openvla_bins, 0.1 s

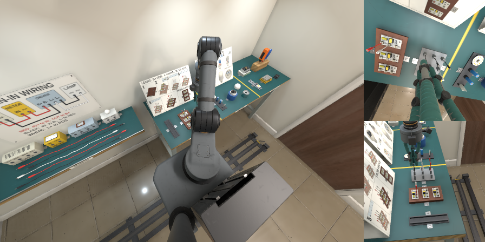R 120 -163 998, 0 54 84, -4 -84 54, 16. Camera 892, 0 -53 -85

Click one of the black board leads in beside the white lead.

130 132 136 128 128 128 32
